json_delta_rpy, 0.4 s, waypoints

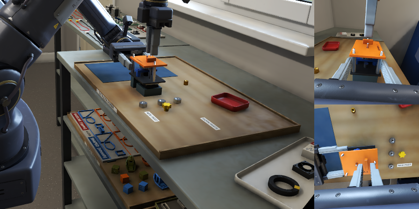R 510 54 142, 0 0 -100, 0 -100 0, 16. L 510 116 81, 0 -99 -13, -100 0 0, 65. Camera 37 -844 405, 45 80 -39, 89 -46 8

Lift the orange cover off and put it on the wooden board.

{"right": {"position": {"x": -0.5, "y": -0.1, "z": -20.3}, "rotation": {"roll": 0.0, "pitch": 0.0, "yaw": 0.3}}, "left": {"position": {"x": 0.0, "y": 0.4, "z": -1.7}, "rotation": {"roll": 0.3, "pitch": -0.2, "yaw": 0.0}, "grip": 0.50}}
